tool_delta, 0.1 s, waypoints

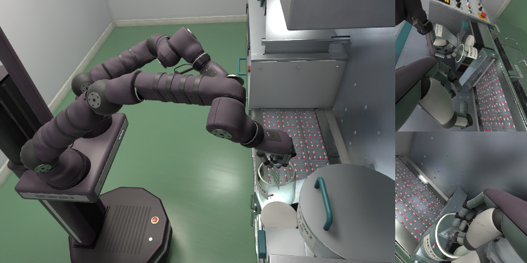R 158 626 497, 13 99 1, 98 -13 16, 2, tips 15 33 139, 24 49 140, 6 51 140, -9 36 57, -22 35 52. L 62 599 748, 59 81 4, -22 11 97, 11, tips 16 -23 121, 16 -62 123, 6 -35 79, -9 -33 70, -22 -32 62. Camera 1822, -6 70 71, 100 9 0

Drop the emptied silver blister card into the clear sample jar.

R500500500500500500512t500491500i500510500m500509500r500499503l500499502 L500500500500500500501t500499500i500500500m500500500r500500500l500500499
